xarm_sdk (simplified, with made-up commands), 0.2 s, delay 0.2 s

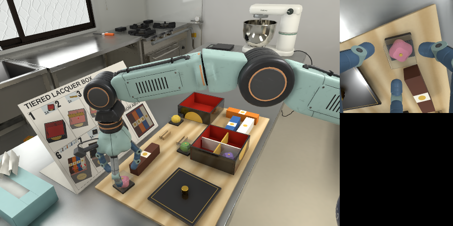R 643 157 75, -1 1 -100, 44 -90 -1, 65, tips 0 -40 146, 35 21 146, -35 21 146. Base. Camera 317 577 553, 32 -80 -50, -94 -35 -4
arm.set_servo_cartesian([643.2, 156.8, 75.3, -179.5, 0.3, 26.1])
arm.set_gripper_position(390)
arm.move_thumb(0.0, -40.4, 146.3)
arm.move_index(35.2, 20.5, 146.3)
arm.move_middle(-35.1, 20.6, 146.2)
base.move(0.0, 0.0, 0.0)

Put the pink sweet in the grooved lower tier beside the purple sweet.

arm.set_servo_cartesian([643.3, 152.9, 51.9, -179.5, 0.3, 25.6])
arm.set_gripper_position(392)
arm.move_thumb(0.0, -40.6, 146.3)
arm.move_index(35.4, 20.8, 146.4)
arm.move_middle(-35.3, 20.9, 146.2)
base.move(-0.1, 0.0, 0.0)
